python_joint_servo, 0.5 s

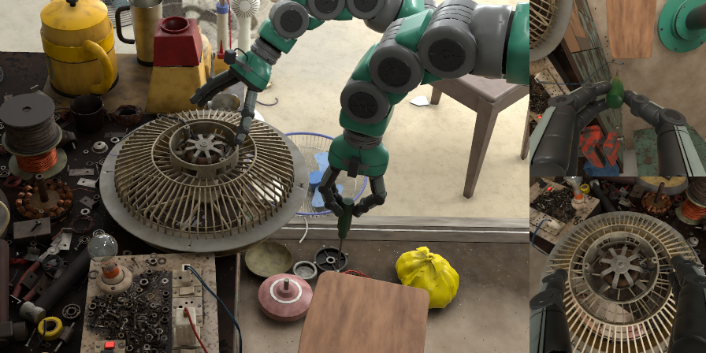R joints 14 30 -14 -5 29 26 51, 927 67 197, 38 58 -72, 83 -55 0, 126, tips 0 -75 146, 12 74 147, -12 74 146. L joints -7 7 12 19 -23 26 3, 600 290 272, 3 1 -100, -100 -3 -3, 12, tips 0 14 145, 12 -16 146, -12 -13 146. Camera 435 1195 1163, 24 -70 -67, -94 -35 3
right.servo_j([0.236, 0.516, -0.243, -0.091, 0.504, 0.454, 0.889])
right.gripper.move(0.126)
right.move_thumb(0.000, -0.075, 0.146)
right.move_index(0.012, 0.074, 0.147)
right.move_middle(-0.012, 0.074, 0.146)
left.servo_j([-0.126, 0.125, 0.212, 0.333, -0.406, 0.461, 0.055])
left.gripper.move(0.012)
left.move_thumb(0.000, 0.014, 0.145)
left.move_index(0.012, -0.016, 0.146)
left.move_middle(-0.012, -0.013, 0.146)

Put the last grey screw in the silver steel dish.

right.servo_j([0.118, 0.433, -0.190, 0.009, 0.477, 0.448, 1.122])
right.gripper.move(0.099)
right.move_thumb(0.000, -0.059, 0.146)
right.move_index(0.012, 0.055, 0.147)
right.move_middle(-0.012, 0.053, 0.147)
left.gripper.move(0.000)
left.move_thumb(0.000, -0.004, 0.137)
left.move_index(0.012, 0.001, 0.139)
left.move_middle(-0.012, 0.000, 0.141)
